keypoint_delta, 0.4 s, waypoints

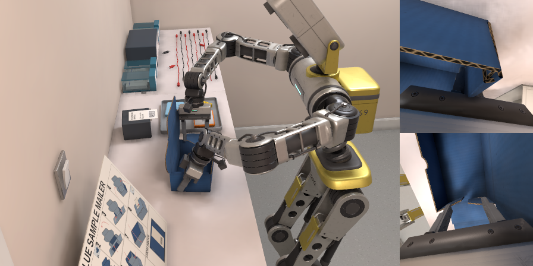R -50 861 1389, -2 97 -23, -100 -1 3, 67. L -98 923 1186, -48 87 4, -8 0 -100, 10. Base. Camera 1823, -2 52 85, 100 4 0

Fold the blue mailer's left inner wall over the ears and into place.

R499484499499498500508501499 L499510499496496505495496496
